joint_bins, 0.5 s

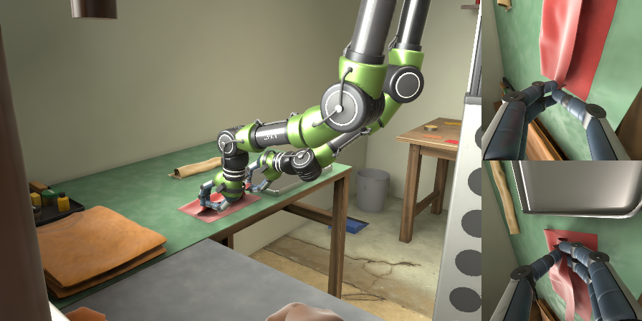R joints -37 0 55 -113 -53 -50, 524 -79 47, 69 -13 -71, -70 13 -71, 0, tips 0 -6 145, 12 4 147, -12 5 147. L joints -12 3 72 0 -70 1, 554 121 47, 69 -13 -71, -70 13 -70, 0, tips 0 -6 141, 12 -14 145, -12 -12 144. Torso joints 775. Base. Camera -74 1053 534, 46 -83 -30, -87 -48 -1

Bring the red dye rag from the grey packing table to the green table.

124 129 121 126 123 134 0 128 128 128 128 128 128 128 128 128 128 124 127 128 132 128 0 128 128 128 128 128 128 128 128 128 128 128 128 128
